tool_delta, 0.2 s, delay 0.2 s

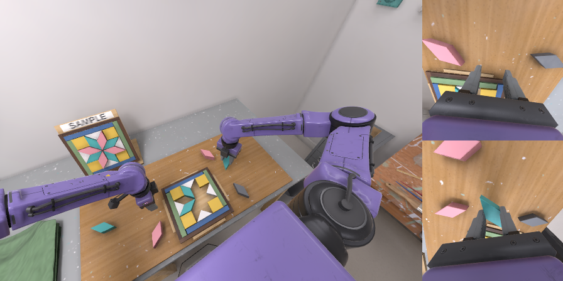R 76 629 405, 1 100 0, 85 0 -53, 33. L -238 644 216, 1 100 1, -44 0 90, 49. Base. Camera 720, 0 77 64, 100 0 0

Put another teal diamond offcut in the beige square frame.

R384480501501499540490 L591567500500501503500 B500500500
